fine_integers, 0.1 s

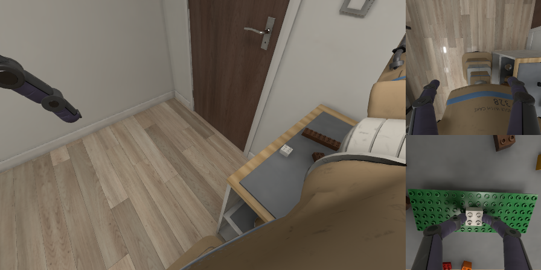R -82 -574 76, -1 1 -100, -100 0 1, 24, tips 0 -19 145, 0 21 146. L 281 49 398, 0 0 -100, 0 -100 0, 126, tips 0 75 146, 0 -74 147. Base. Head -38 48. Camera 88 -55 510, 53 -41 -75, -62 -79 0
-8160,-57358,7605,22212,-22180,-285,2424,0,-1938,14467,0,2146,14551,28079,4859,39843,-31373,-1,59,12610,0,7457,14601,0,-7408,14653,0,0,0,-6633,8357

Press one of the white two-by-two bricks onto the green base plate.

-8228,-57305,7666,22207,-22180,-284,943,0,1254,12771,0,-2465,11729,27978,4950,39904,-31394,-3,51,12610,0,7457,14601,0,-7408,14653,-1429,1780,10,-6625,8355
